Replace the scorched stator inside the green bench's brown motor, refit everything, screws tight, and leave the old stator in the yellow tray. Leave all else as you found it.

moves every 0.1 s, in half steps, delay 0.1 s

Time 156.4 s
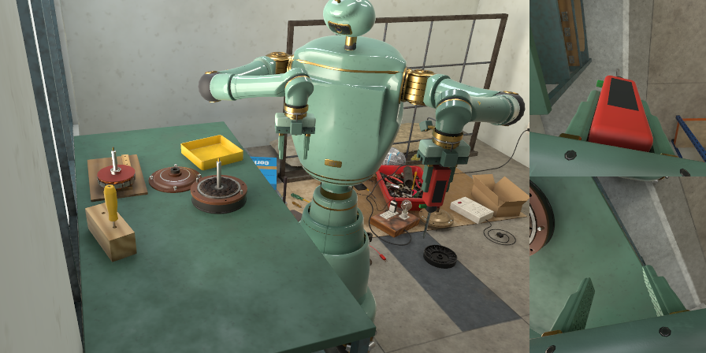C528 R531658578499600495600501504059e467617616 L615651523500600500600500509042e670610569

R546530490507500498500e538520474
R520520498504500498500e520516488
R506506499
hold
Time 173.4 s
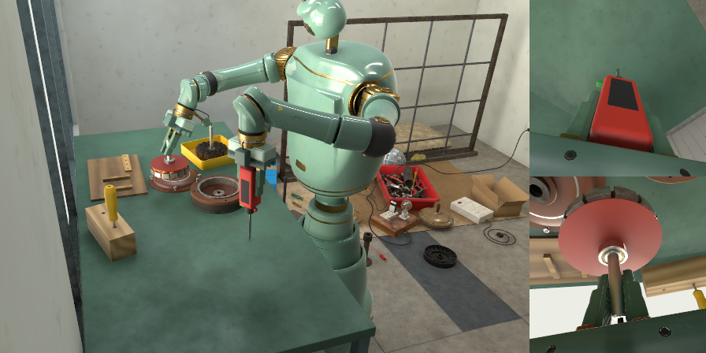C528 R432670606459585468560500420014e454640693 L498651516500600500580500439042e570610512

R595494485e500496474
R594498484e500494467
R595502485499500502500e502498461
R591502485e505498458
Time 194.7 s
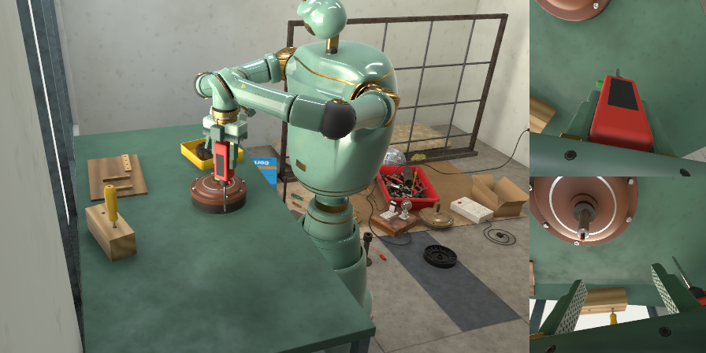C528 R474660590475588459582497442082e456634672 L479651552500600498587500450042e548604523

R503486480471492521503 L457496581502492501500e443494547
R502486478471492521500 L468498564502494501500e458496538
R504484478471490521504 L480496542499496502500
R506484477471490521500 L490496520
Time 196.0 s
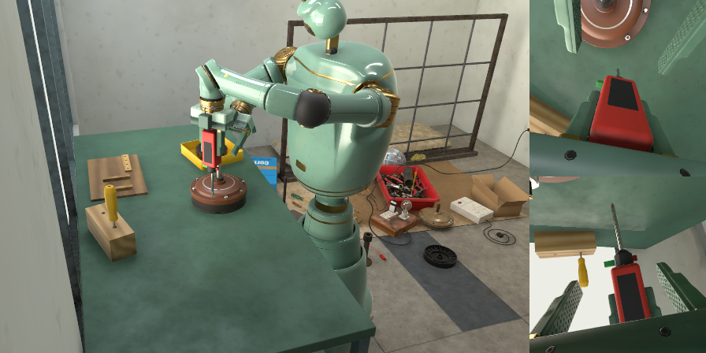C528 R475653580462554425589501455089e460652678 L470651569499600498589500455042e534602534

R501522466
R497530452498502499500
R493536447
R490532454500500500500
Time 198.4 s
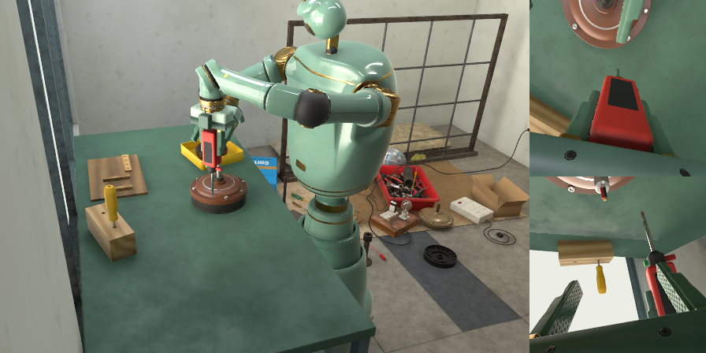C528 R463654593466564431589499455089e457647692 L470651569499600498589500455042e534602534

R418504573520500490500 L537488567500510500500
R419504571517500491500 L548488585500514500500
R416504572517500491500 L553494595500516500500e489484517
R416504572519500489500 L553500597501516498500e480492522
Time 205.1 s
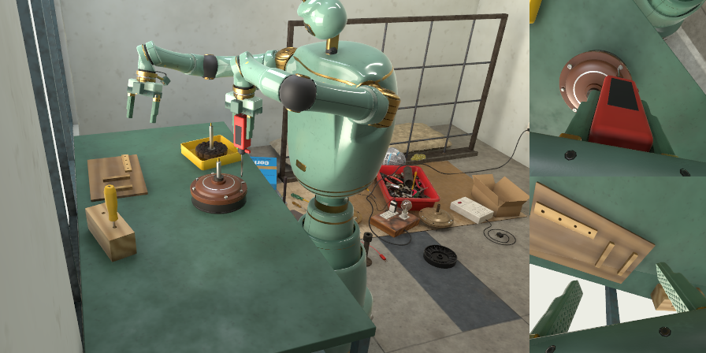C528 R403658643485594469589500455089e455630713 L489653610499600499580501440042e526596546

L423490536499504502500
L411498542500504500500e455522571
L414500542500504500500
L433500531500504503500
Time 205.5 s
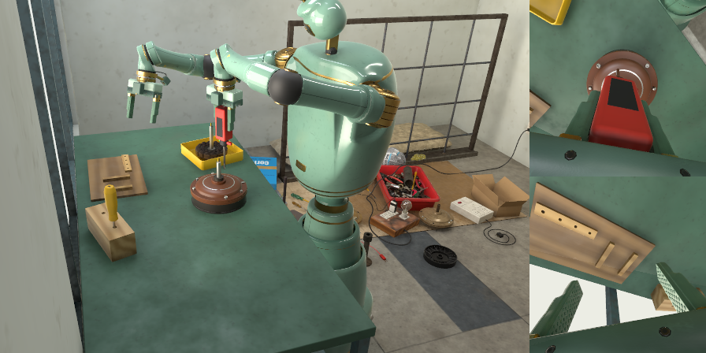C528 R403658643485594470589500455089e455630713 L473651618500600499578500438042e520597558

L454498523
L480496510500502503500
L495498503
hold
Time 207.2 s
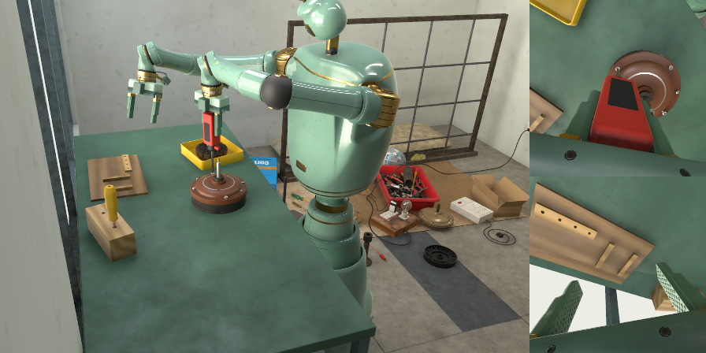C528 R403658643485594469589500455089e454630713 L465658622499600499577500436042e514603568

hold
hold
hold
hold
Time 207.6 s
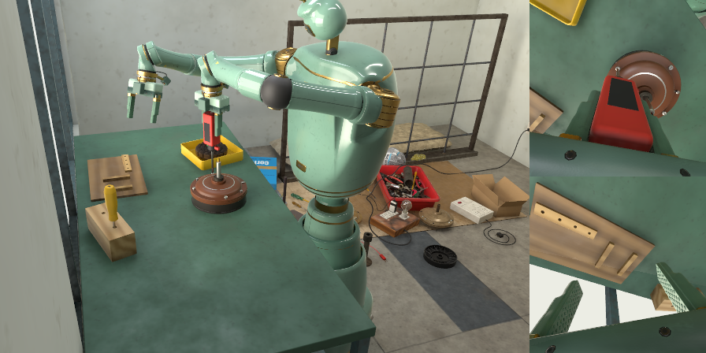C528 R403658643485594469589500455089e454630713 L465658622499600499577500436042e514604568

hold
L500510500
L500512500
hold
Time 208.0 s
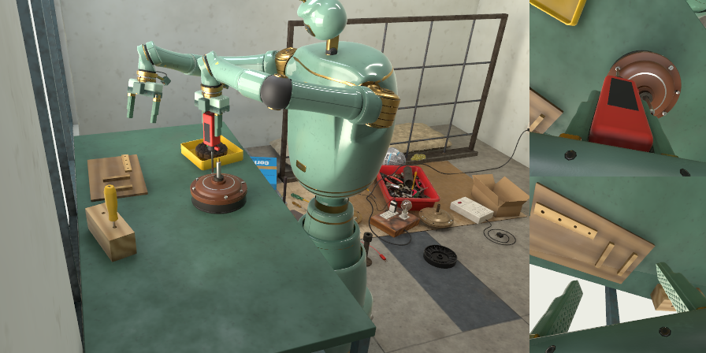C528 R403658643485594469589500455089e454630713 L465658622499600499577500436042e514604568

hold
hold
hold
hold
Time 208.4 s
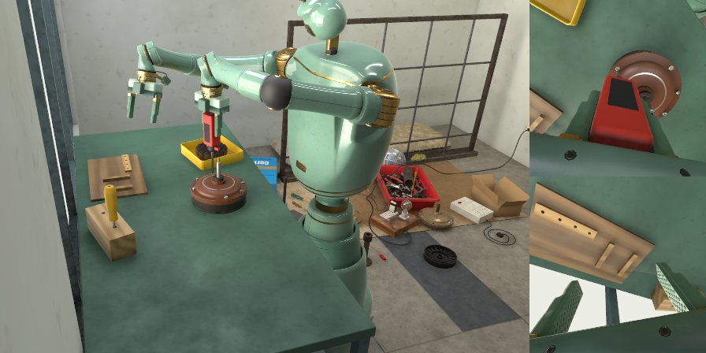C528 R403658643485594469589500455089e454630713 L465659622499600499577500436042e514604568

hold
L500510500
hold
L500512500
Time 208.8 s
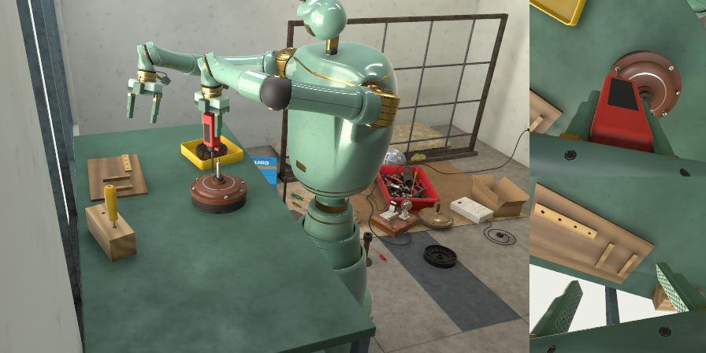C528 R403658643485594469589500455089e454630713 L465659622499600499577500436042e514604568

hold
hold
hold
hold
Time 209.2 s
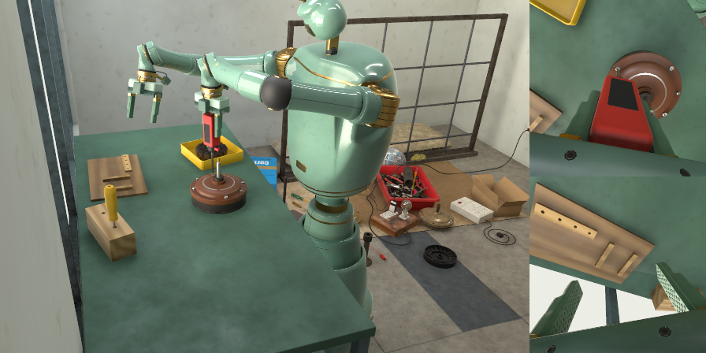C528 R403658643485594469589500455089e454630713 L465659622499600499577500437042e514604568

L500512500
hold
hold
hold
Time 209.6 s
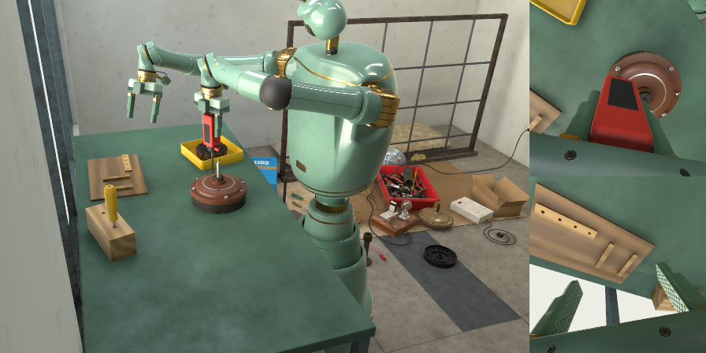C528 R403658643485594469589500455089e454630713 L465659622499600499578500438042e514604568

hold
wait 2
L500510500
hold
hold
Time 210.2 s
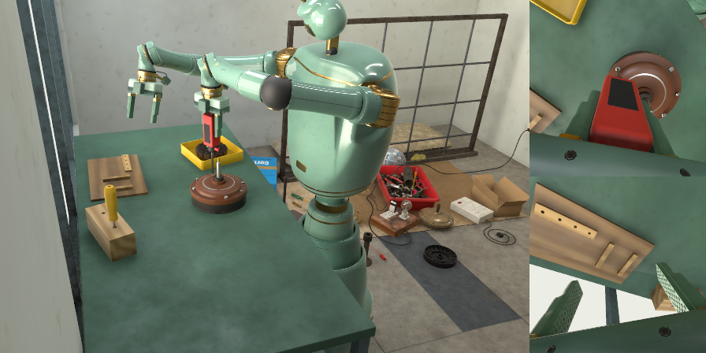C528 R403658643485594469589500455089e454630713 L465659622499600499578500438042e514604568

L500508500500502500500
L500504500500498500500
L500502500500496500500
L500496500
L503486500499498502500
L501472498
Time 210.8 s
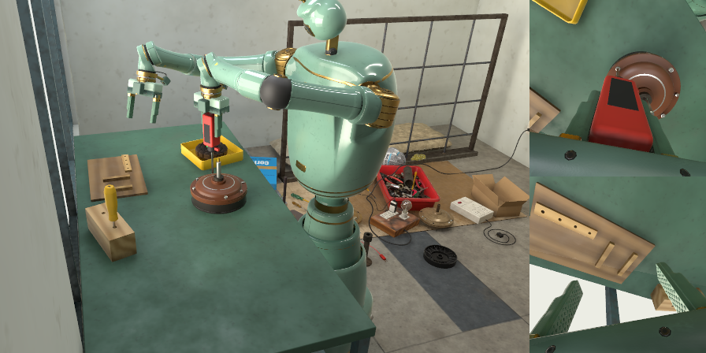C528 R403658643485594469589500455089e454630713 L465659621500600499579499439042e514604568

L496458489
L490458474
L476474446500502500500
L465490422500504500500
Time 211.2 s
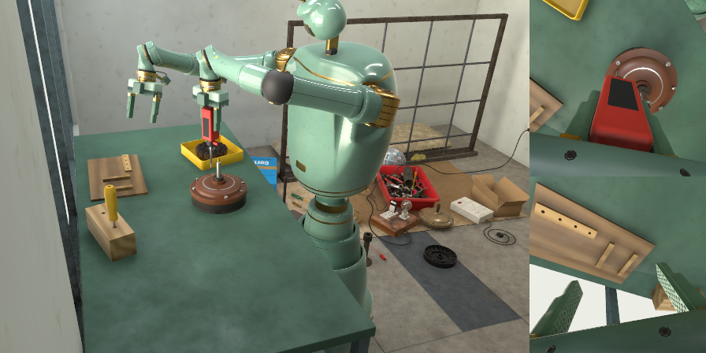C528 R403658643485594469589500455089e454630713 L463652619499600498580500440042e516600567

L459498412500504500500
L461500414500504500500
L471500434
L482498455499502502500
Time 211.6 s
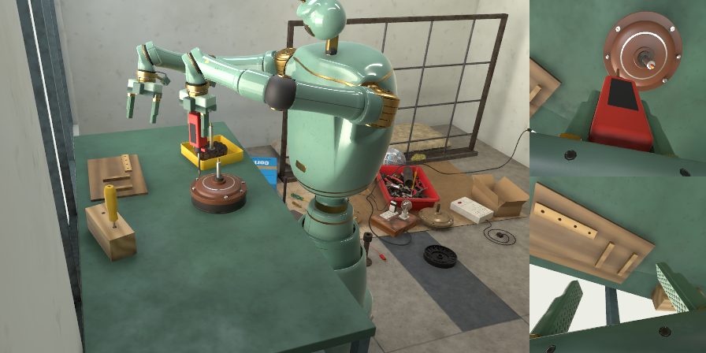C528 R403658643485594469589500455089e454630713 L455652601500600499578500437042e517602562

L490498477
hold
hold
hold
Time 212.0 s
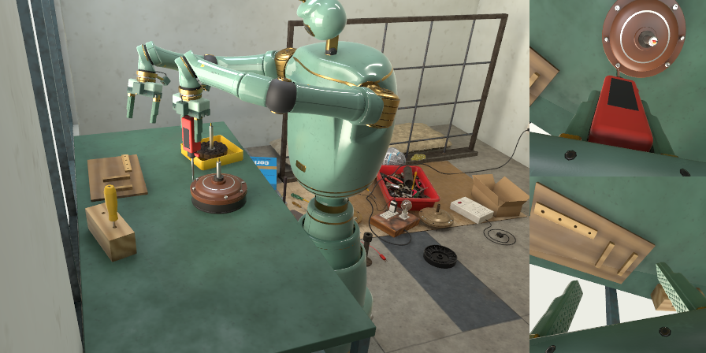C528 R403658643485594469589500455089e454630713 L452652595499600498577500437042e517603561

L503504502
L503518502502500501500
L504528501
L503530500
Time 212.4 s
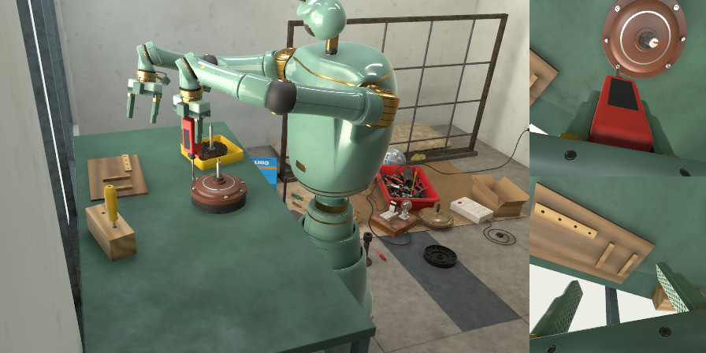C528 R403658643485594469589500455089e454630713 L452654595499600499577500437042e517605560

L502524501
L502516501
L502516501
hold
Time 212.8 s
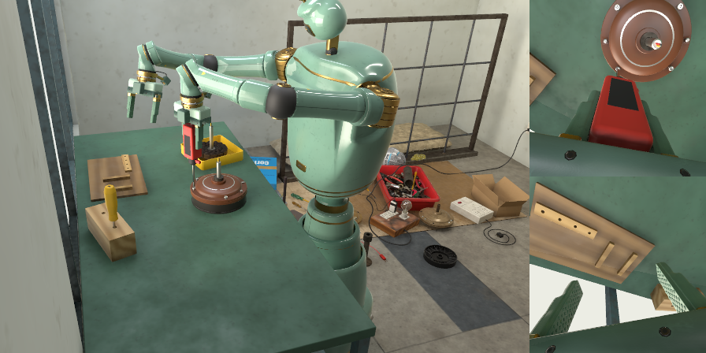C528 R404658643485594469589500455089e454630713 L453658595498600499577500437042e517607559

L500514500
hold
hold
hold
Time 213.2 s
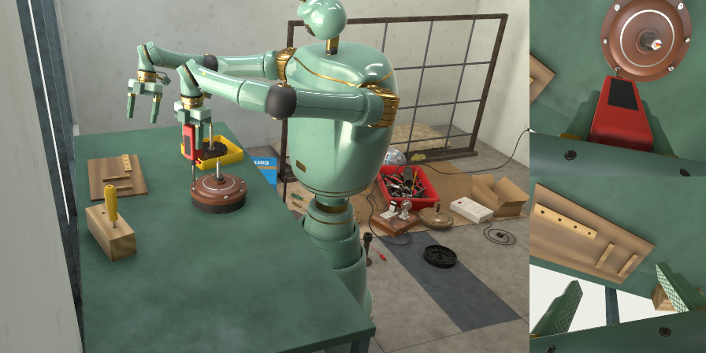C528 R403658643485594469589500455089e454630713 L453658595498600499577500437042e517607559

hold
hold
hold
hold
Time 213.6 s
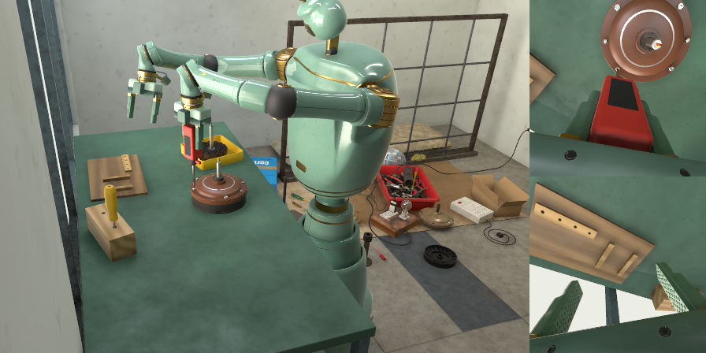C528 R403658643485594469589500455089e454630713 L453658595498600499577500437042e517607559

hold
hold
L500512500
hold
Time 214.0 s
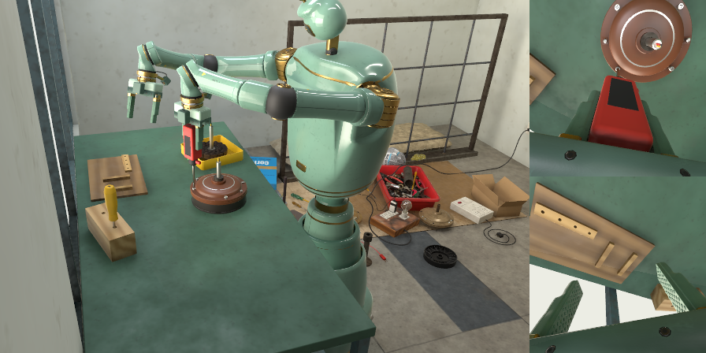C528 R403658643485594469589500455089e454630713 L453658595498600499577500437042e517607559

L500514503
hold
hold
L500512500
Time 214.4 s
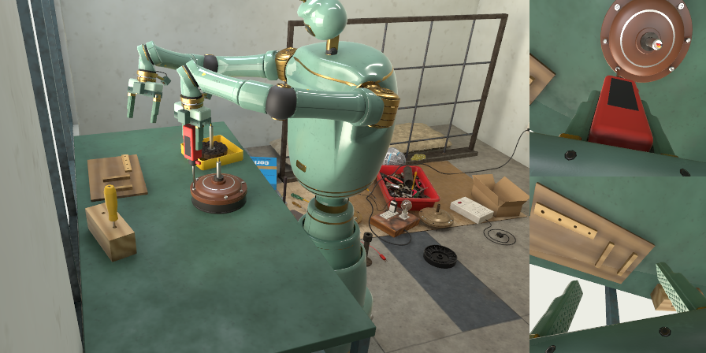C528 R403658643485594469589500455089e454630713 L453659595498600498577500437042e517607559

hold
hold
hold
hold
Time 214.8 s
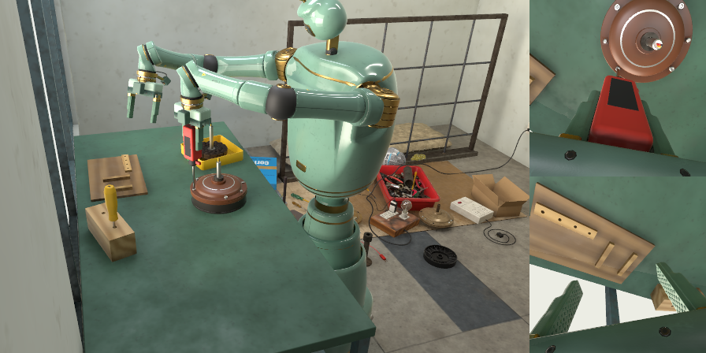C528 R403658643485594469589500455089e454630713 L453659595498600499577500437042e517608559

hold
L502510501
L502512501
hold
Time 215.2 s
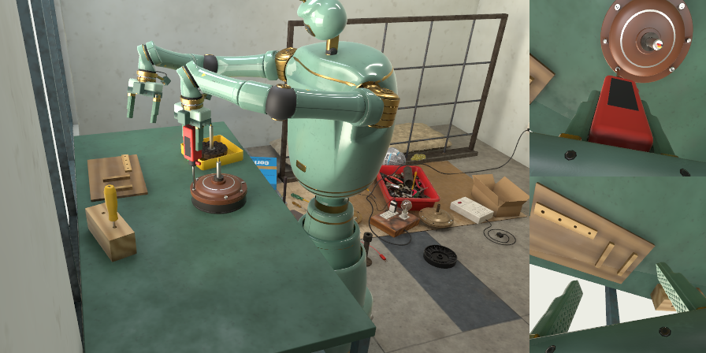C528 R403658643485594469589500455089e454630713 L453659595498600499578500437042e517608559

hold
L499514502501502498500
hold
hold
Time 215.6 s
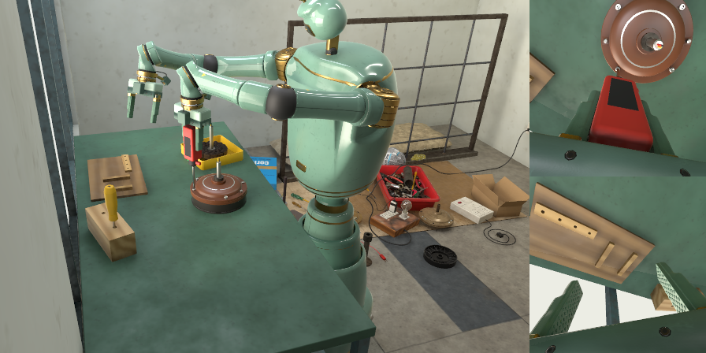C528 R403658643485594469589500455089e454630713 L453659595499600499578500438042e517608559

L502514501
hold
hold
L502510501500502500500
L502508501500500500500
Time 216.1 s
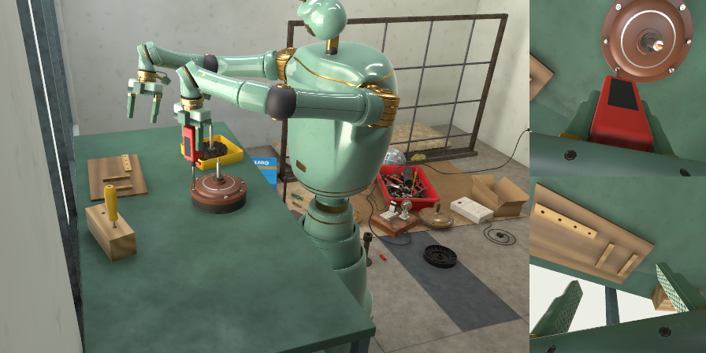C528 R403658643485594469589500455089e454630713 L453659595499600499579500438042e517608559

L502504501501498498500
L502500501501496498500
L502490501
L504476501
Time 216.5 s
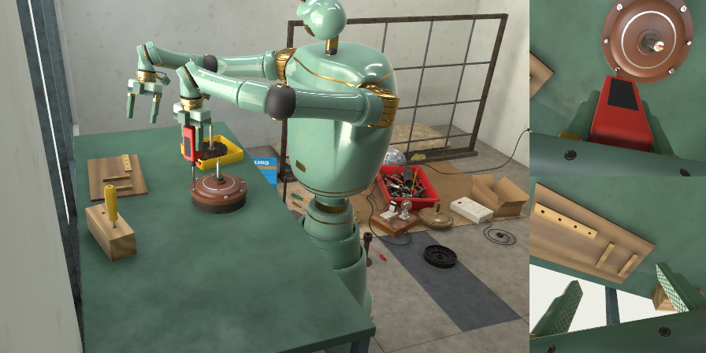C528 R403658643485594469589500455089e454630713 L453659595499600499580500440042e517607559

L514460495
L530456488
L557472476500502500500
L580490463500504500500
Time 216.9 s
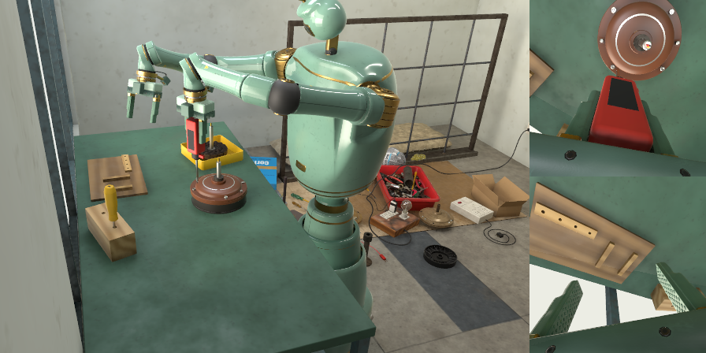C528 R403658643485594469589500455089e454630713 L457652594499600499580500440042e519603556

L592500457500504500500
L588500459500504497500
L569498470500504497500
L548498481
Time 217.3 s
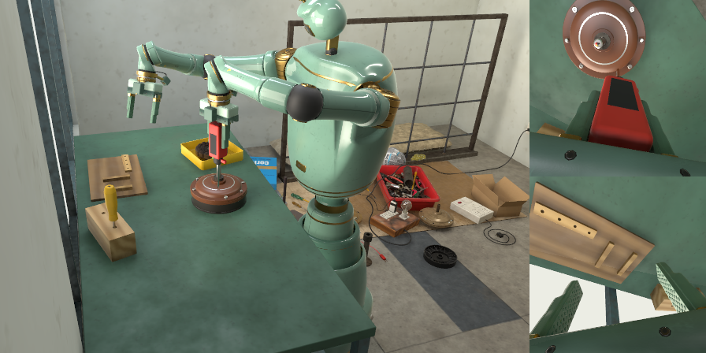C528 R403658643485594469589500455089e454630713 L474652585498600499578501437042e530600539

L525498491
L510498497
L503498500
hold
hold
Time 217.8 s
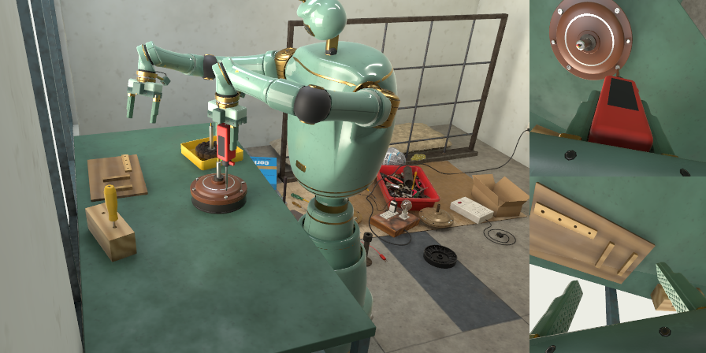C528 R403658643485594469589500455089e454630713 L479652583499600499578500437042e534600535

hold
L500506500500502500500
L497520500
L497528500
L500526500
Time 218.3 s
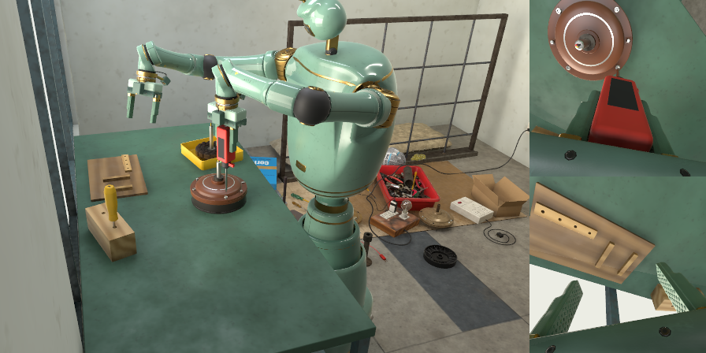C528 R403658643485594469589500455089e454630713 L478654583499600499577500436042e534601535

L503520500
L503516502
L502516501
hold
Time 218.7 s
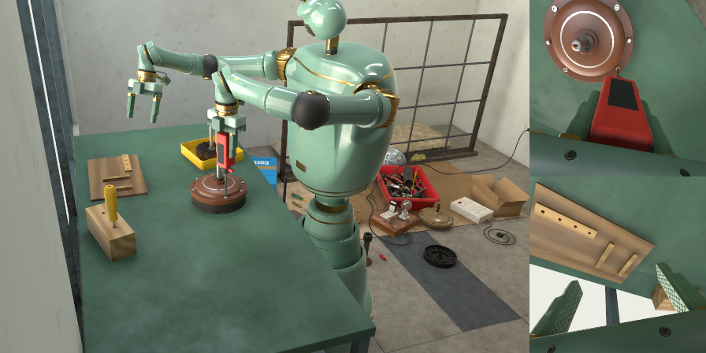C528 R404658643485594469589500455089e454630713 L478658583499600498577500436042e534603534

L500514500
hold
hold
L502512501
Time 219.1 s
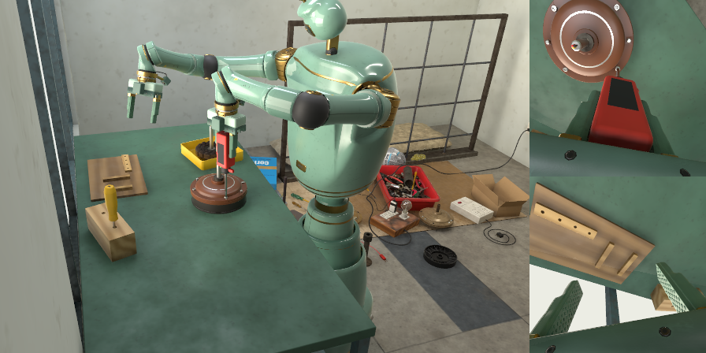C528 R403658643485594469589500455089e454630713 L478658583499600498577500436042e533603534

hold
hold
hold
hold
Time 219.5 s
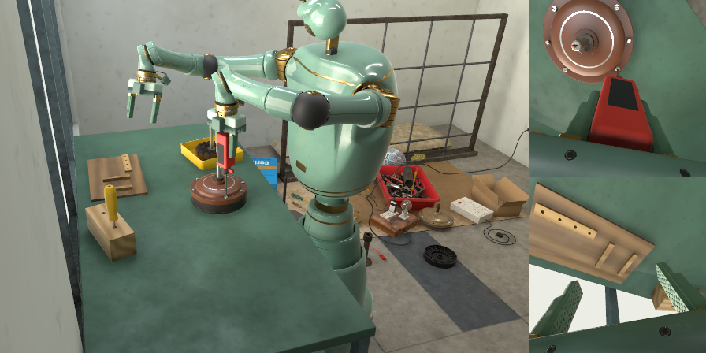C528 R403658643485594469589500455089e454630713 L478658583499600498577500436042e534603534

L502512501
hold
hold
L500512500
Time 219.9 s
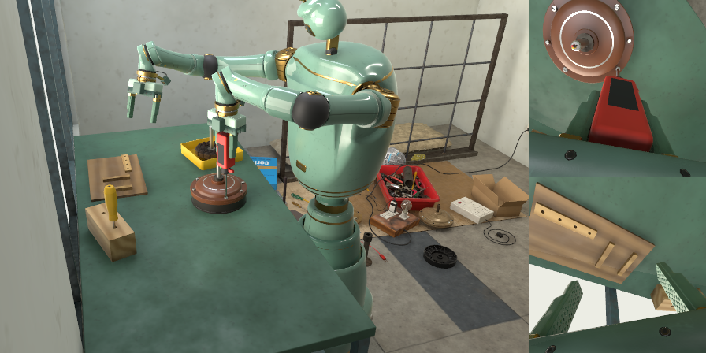C528 R403658643485594469589500455089e454630713 L478659583499600498577500436042e534604534

hold
L502512501
L502512501
hold
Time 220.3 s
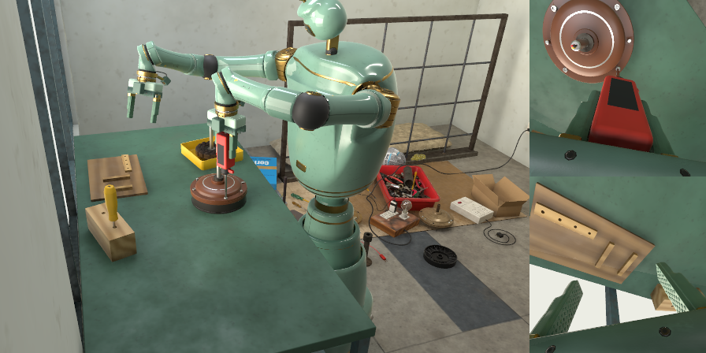C528 R403658643485594469589500455089e454630713 L478659583499600498577500436042e534604534

hold
hold
L502512501
hold
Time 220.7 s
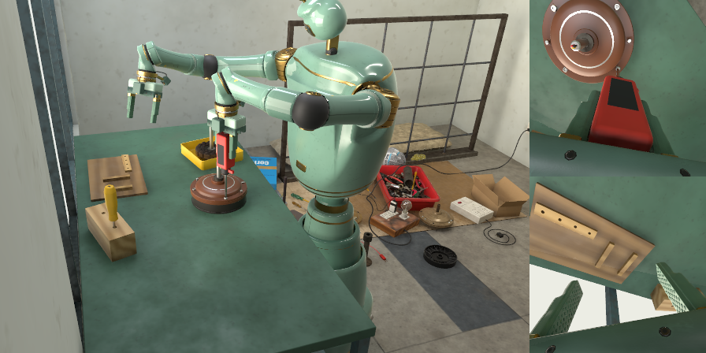C528 R403658643485594469589500455089e454630713 L478659583499600498577500436042e533604534

L502512501
hold
hold
hold
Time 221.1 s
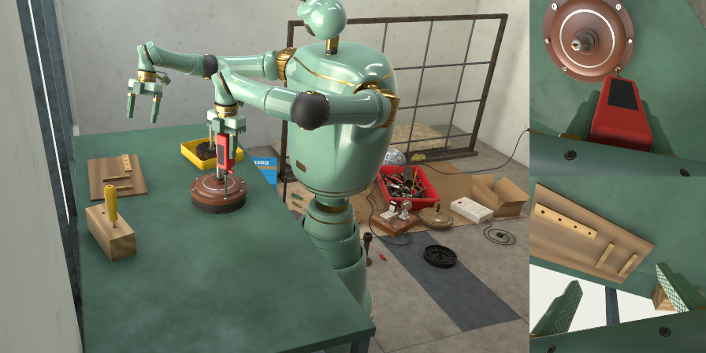C528 R403658643485594469589500455089e454630713 L478659583499600498578500438042e533604534

L502510501502502501500
L502506501502500501500
L502504501503498500500
L502500501501496498500
L502486501
L504472498
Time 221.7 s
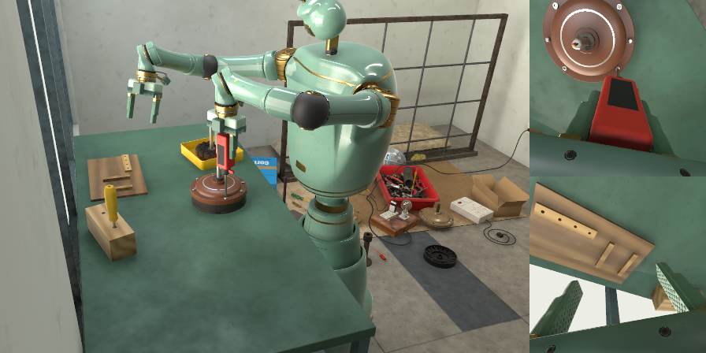C528 R403658643485594469589500455089e454630713 L478659583499600498580500439042e534603534

L518458486
L535460469
L555472446
L571486429500500500500
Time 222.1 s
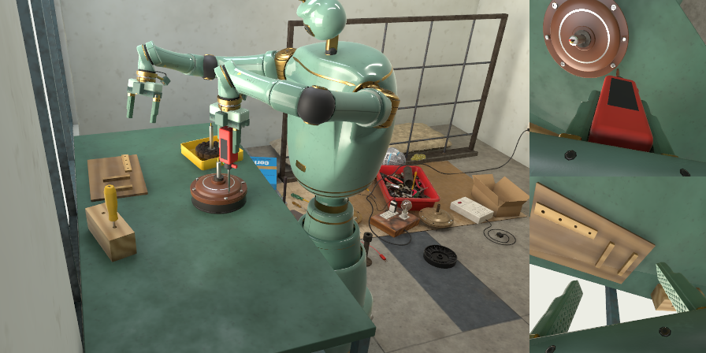C528 R403658643485594469589500455089e454630713 L482652580499600499580500440042e538599532

L579494422
L580496420
L579494422
L579494422e598520460
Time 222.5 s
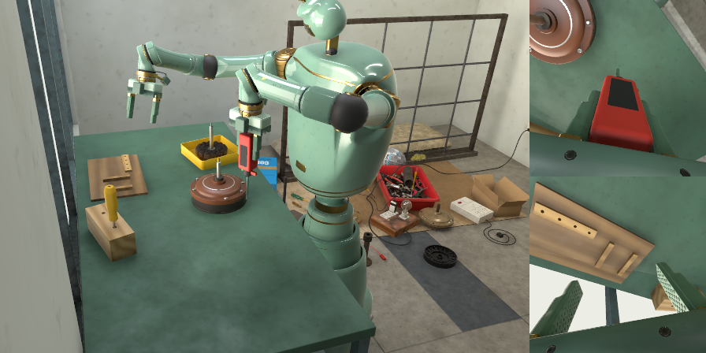C528 R403658643485594469589500455089e454630713 L497651563499600499580501440042e557599519

L579494422
L580496420
L580496420498500499500
L579494422
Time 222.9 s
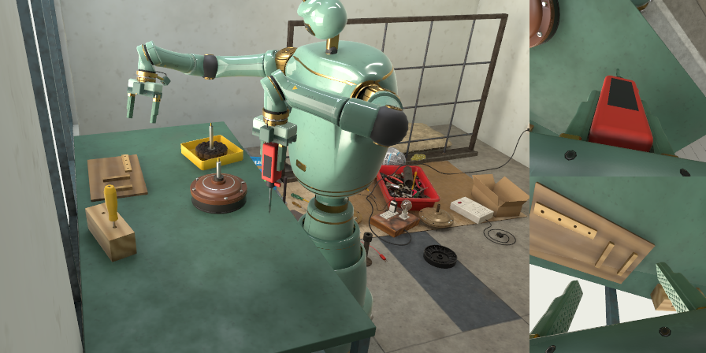C528 R403658643485594469589500455089e455630713 L514650546499600500580501440042e579603512

L579494422
L579496422
L579496422498502499500
L578494419
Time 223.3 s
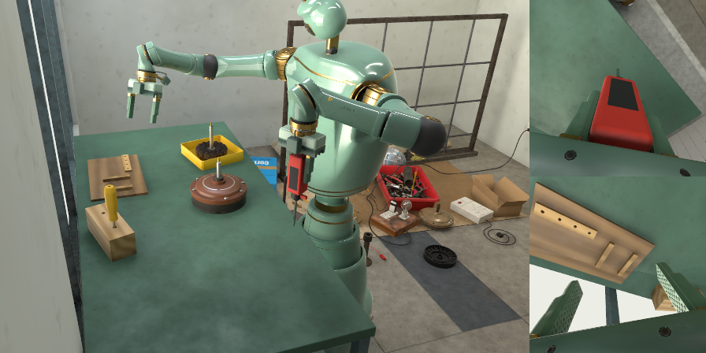C528 R403658643485594469589500455089e455630713 L530649529499600499580501440042e601609511

L577494421
L580494420
L579496422
L577494421
